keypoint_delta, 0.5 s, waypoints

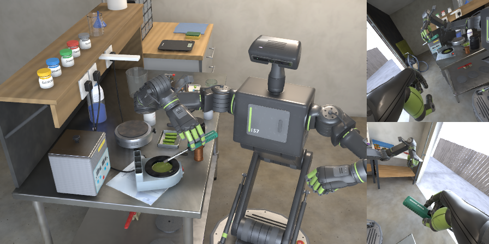R 26 776 1141, 30 95 2, 48 -13 -87, 6, tips 11 34 125, 24 71 127, 5 38 93, -15 69 123, -21 38 54. L 393 843 960, -22 94 26, 96 25 -10, 7, tips 18 -31 106, 18 -63 108, 6 -43 74, -10 -40 66, -22 -39 59. Base. Camera 1873, -1 52 85, 100 2 0

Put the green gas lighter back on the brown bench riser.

R474512551476504494466509502t498519494i499493499m500498498r502490497l500501500 L500500500495498501504501500t500500501i499499500m500500501r500500500l500500501
